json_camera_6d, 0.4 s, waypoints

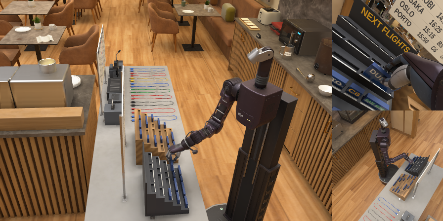R 31 290 1771, -27 85 45, -96 -19 -22, 8, tips 13 29 105, 20 50 105, 6 49 106, -9 35 47, -18 35 42. Base. Camera 1379, 4 -84 -54
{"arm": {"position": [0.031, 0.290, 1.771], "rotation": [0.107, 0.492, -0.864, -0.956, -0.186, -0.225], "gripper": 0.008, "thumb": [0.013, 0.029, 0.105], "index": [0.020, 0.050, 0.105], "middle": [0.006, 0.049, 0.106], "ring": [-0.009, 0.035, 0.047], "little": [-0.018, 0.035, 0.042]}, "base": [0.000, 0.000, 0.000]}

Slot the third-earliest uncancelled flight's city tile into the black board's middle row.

{"arm": {"position": [0.024, 0.350, 1.693], "rotation": [0.115, 0.482, -0.868, -0.958, -0.179, -0.226], "gripper": 0.000, "thumb": [0.014, 0.039, 0.102], "index": [0.019, 0.046, 0.104], "middle": [0.005, 0.044, 0.104], "ring": [-0.009, 0.035, 0.047], "little": [-0.018, 0.035, 0.042]}, "base": [0.000, 0.000, 0.000]}
